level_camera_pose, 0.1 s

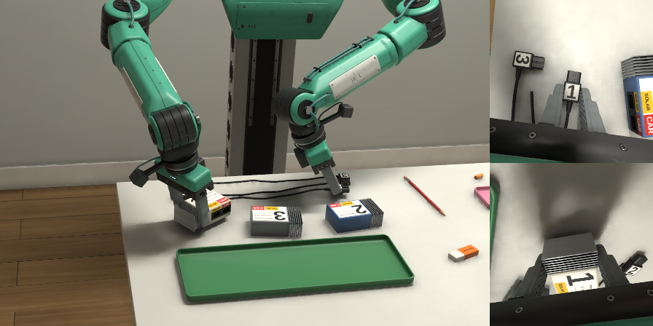R -62 830 1380, 17 97 20, -73 -1 68, 60. L 235 837 1531, 47 88 5, 9 1 -100, 21. Camera 865, 2 46 89, 100 -5 0
R485708595517597520427499568060 L559709633547588505509501400021

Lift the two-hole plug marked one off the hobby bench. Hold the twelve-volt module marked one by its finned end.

R488700598516596522421499562050 L562700633547588502504500400001
